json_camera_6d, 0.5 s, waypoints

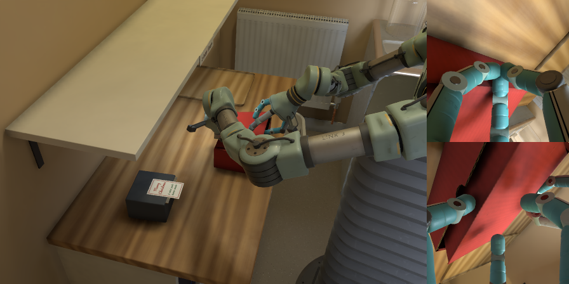R 144 -53 1273, -60 50 63, -75 -62 -23, 55, tips 0 -35 146, 31 18 147, -31 18 147. L 18 -46 1323, 1 25 97, -80 -57 16, 0, tips 0 10 147, 7 -1 147, -7 0 145. Base. Camera 886, 1 -77 -64
{"right": {"position": [0.144, -0.053, 1.273], "rotation": [-0.270, 0.613, -0.743, -0.752, -0.616, -0.235], "gripper": 0.055, "thumb": [0.000, -0.035, 0.146], "index": [0.031, 0.018, 0.147], "middle": [-0.031, 0.018, 0.147]}, "left": {"position": [0.018, -0.046, 1.323], "rotation": [-0.595, 0.780, -0.196, -0.804, -0.572, 0.162], "gripper": 0.000, "thumb": [0.000, 0.010, 0.147], "index": [0.007, -0.001, 0.147], "middle": [-0.007, 0.000, 0.145]}, "base": [0.000, 0.000, 0.000]}

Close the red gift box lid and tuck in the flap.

{"right": {"position": [0.166, -0.044, 1.272], "rotation": [-0.278, 0.612, -0.741, -0.746, -0.623, -0.235], "gripper": 0.051, "thumb": [0.000, -0.030, 0.146], "index": [0.031, 0.018, 0.146], "middle": [-0.031, 0.017, 0.146]}, "left": {"position": [0.022, -0.044, 1.324], "rotation": [-0.592, 0.781, -0.198, -0.806, -0.569, 0.163], "gripper": 0.000, "thumb": [0.000, 0.007, 0.146], "index": [0.001, -0.001, 0.144], "middle": [-0.004, -0.004, 0.145]}, "base": [0.000, 0.000, 0.000]}
